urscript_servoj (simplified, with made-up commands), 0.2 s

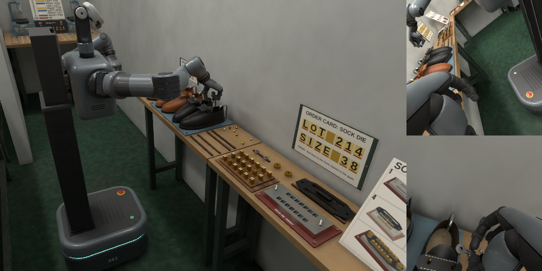R joints 79 82 -77 126 61 -69 86, 583 -195 906, 0 10 -100, 97 -25 -3, 0, tips 17 33 107, 25 55 109, 6 44 66, -13 41 59. L joints -43 55 62 129 120 -104 -67, 250 441 876, 2 0 -100, -21 98 0, 45, tips 17 -4 124, 27 -88 125, 6 -44 75, -13 -40 66. Torso joints 508. Base. Camera -140 -1425 1485, 42 77 -48, 88 -47 3
right: servoj([1.3746, 1.4272, -1.3376, 2.1949, 1.0695, -1.2023, 1.4994])
right: rq_move(254)
right: set_thumb([0.017, 0.033, 0.107])
right: set_index([0.025, 0.055, 0.109])
right: set_middle([0.006, 0.044, 0.066])
right: set_ring([-0.013, 0.041, 0.059])
left: servoj([-0.7549, 0.9515, 1.0741, 2.2550, 2.0931, -1.8177, -1.1645])
left: rq_move(136)
left: set_thumb([0.017, -0.004, 0.124])
left: set_index([0.027, -0.088, 0.125])
left: set_middle([0.006, -0.044, 0.075])
left: set_ring([-0.013, -0.040, 0.066])
set_torso([0.508])
set_base([0.000, 0.000, 0.0000])

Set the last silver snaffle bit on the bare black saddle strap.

right: servoj([1.3441, 1.4337, -1.3412, 2.1888, 1.0533, -1.1139, 1.4101])
right: rq_move(255)
right: set_thumb([0.018, 0.037, 0.106])
right: set_index([0.025, 0.051, 0.107])
right: set_middle([0.006, 0.044, 0.067])
left: servoj([-0.7551, 0.9512, 1.0746, 2.2559, 2.0933, -1.8176, -1.1639])
left: set_middle([0.006, -0.044, 0.074])
left: set_ring([-0.013, -0.040, 0.067])
set_base([0.000, 0.000, 0.0004])
